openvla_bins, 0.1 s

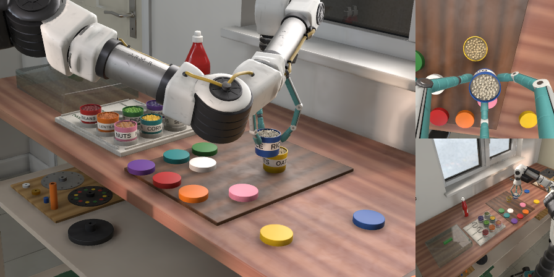R 138 -6 1504, -2 93 37, 34 35 -87, 53, tips 0 -32 199, 28 17 199, -29 16 199. Base. Camera 1603, 2 -93 -37

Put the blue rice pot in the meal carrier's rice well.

128 128 128 128 128 128 56 128 128 128 128 128 128 128 128 128 131 128 134
